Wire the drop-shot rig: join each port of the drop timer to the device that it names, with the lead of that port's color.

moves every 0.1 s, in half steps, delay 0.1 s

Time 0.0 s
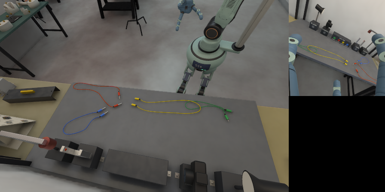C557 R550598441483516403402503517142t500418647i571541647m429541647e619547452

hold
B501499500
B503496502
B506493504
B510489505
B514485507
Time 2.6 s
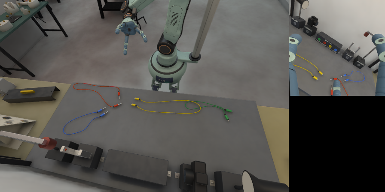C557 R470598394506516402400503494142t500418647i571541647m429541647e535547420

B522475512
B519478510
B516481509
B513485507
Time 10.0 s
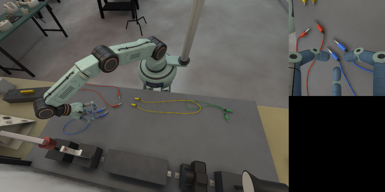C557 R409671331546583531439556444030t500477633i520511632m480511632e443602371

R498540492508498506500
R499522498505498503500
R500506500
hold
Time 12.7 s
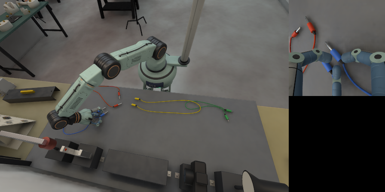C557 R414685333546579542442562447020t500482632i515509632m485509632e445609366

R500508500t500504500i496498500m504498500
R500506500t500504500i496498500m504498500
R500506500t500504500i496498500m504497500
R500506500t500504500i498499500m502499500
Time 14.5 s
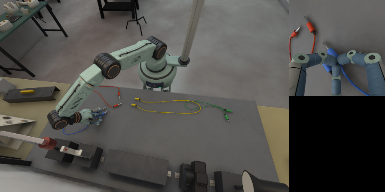C557 R414684333546579542442562447003t500491630i509504632m490504632e445609366

R500466500t500502500i492497495m509497495
R500466500t500503499i491496494m510497494
R500468500t500503499i490496493m510496493
R500482500t500504498i489495492m511496492
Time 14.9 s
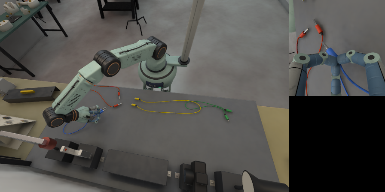C557 R414677333545579542442562447002t500493630i509503632m491503632e445605367

Ri488495492m512496492
R500500500t500505498i487495491m513495491
Rt500505497i487494490m514495490
R500498500t500506496i486494489m515494489
R500490500496504500500i485493488m515494488
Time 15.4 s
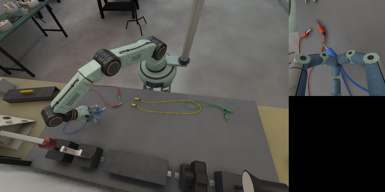C557 R414675333546579542442562447001t500493630i509503633m491503633e446604367

R502482499492512501500t500507496i484493488m516493488
R504478498487520501500t500507495i484492487m517493487
R503480497483526501500t500508495i483492486m517492486
R504482494483530501500t500509494i482492485m518492485
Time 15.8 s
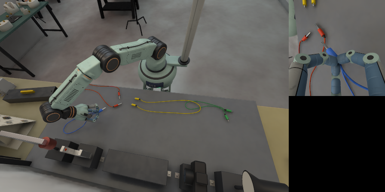C557 R415672333548581533437559449001t500493630i509503633m491503633e446599370

R505486491483532501500i481491484m519492484
R506490489484532498500i482492485m518492485
R506494489486532497500
R505496487486534497500
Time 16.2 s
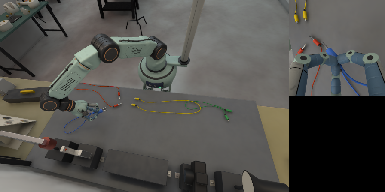C557 R416669330554584511426553458001t500494630i509503633m491503633e447590376

R506498489488536497500
R506500489490534496500
R506504489490534496500
R505504487491536495500
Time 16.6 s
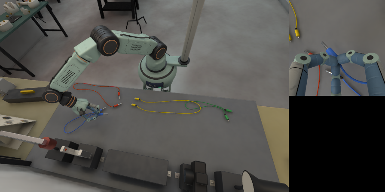C557 R417669327556582489419552474001t500494630i509503633m491503633e448584380

R504504490492536492500
R504504490492536492500
R504504490495536493500
R504504490495534493500
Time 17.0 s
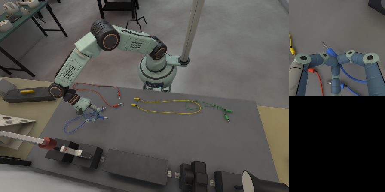C557 R418669324554578470417555494001t500494630i509503633m491503633e450579384

R504506490495534493500
R502506490497536493500
R504504490499536492500
R504504490499534492500
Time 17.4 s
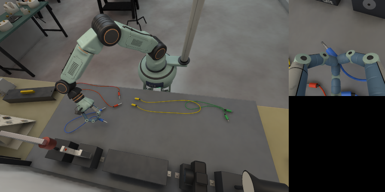C557 R419670321548574454421560514001t500494630i509503633m491503633e452575386

R504504490499534492500
R504506490499536492500
R503506488499536492500
R503506488501534491500
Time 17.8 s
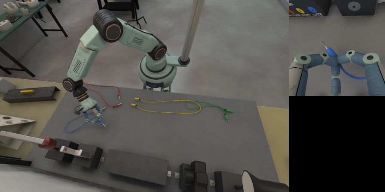C557 R419671318538571441432565534001t500494630i509503633m491503633e455572388

R503506488501536491500
R503506488501536493500
R503508486501536491500
R505506485501534491500
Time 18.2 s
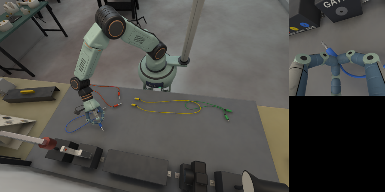C557 R419673315526570433448568551001t500494630i509503633m491503633e459569388

R503506486502534490500
R502508484502536490500
R502508484503536492500
R502508484503536492500
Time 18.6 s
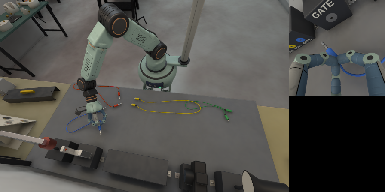C557 R420674312513569429468571563001t500494630i509503633m491503633e462567387

R501508482502534490500
R500508478502534490500
R500510478501534491500
R500510480501532491500
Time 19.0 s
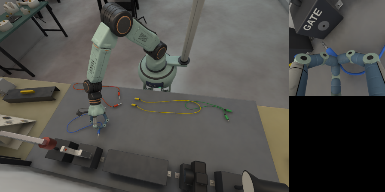C557 R419676308499571429491570570001t500494630i509503633m491503633e466566386

R499508483501526493500
R498506486502518495500
R498504490500514496500
R499502494
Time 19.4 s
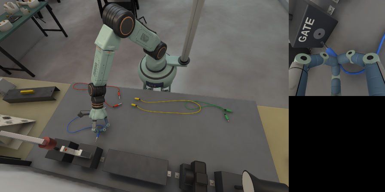C557 R419678304489572431509570571001t500494630i509503633m491503633e469566383

hold
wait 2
R499500498
R497500493502500499500i482491485
R493500490
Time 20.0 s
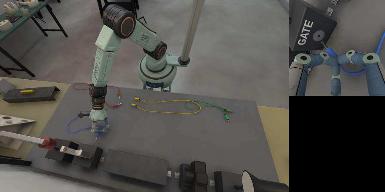C557 R419679303488572431512570571001t500494630i509503633m491503633e469566383

R493500490503502501500
R496500491
R496500491502500499500
R495500489502500499500m519492484
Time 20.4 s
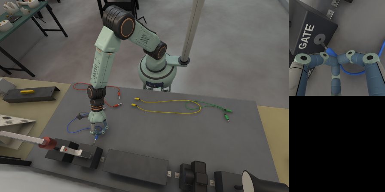C557 R418679301487573433513569572001t500494630i509503633m491503634e469567382

R497500488
R499500487
R498500490
R498498490
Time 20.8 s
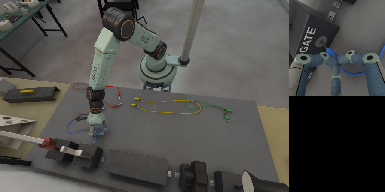C557 R417679299487573433513568572001t500494630i509503633m491503634e468568381

R497498488
R497500488
R498500490
R498500490
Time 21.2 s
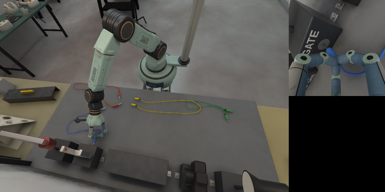C557 R417679296487573433513568572001t500494630i509503633m491503634e468569380

R497500488
R496500486
R497500488t500510493i481491483m520491483
R498500486t500511492i479489481m522490481
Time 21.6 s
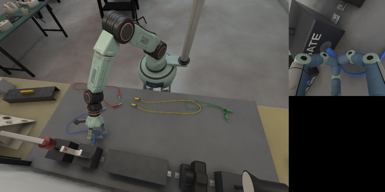C557 R416679294487573433513568572001t500494630i509504633m491503634e468570379

R497500484t500512490i477488478m523489478
R497500484t500513490i476487477m524488477
R498500486
R498500486
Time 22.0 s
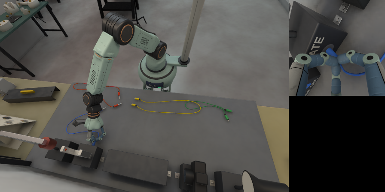C557 R416679292487574433513568572000t500495630i509504634m491503634e467571378

R497500482
R495500478
R494500475
R494502470m525486476
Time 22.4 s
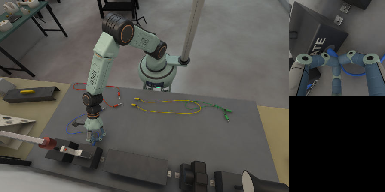C557 R416679291487574434513568573000t500496630i509506634m491505634e467571377

R493502468
R493502464m525485477
R499504494500500500500
hold
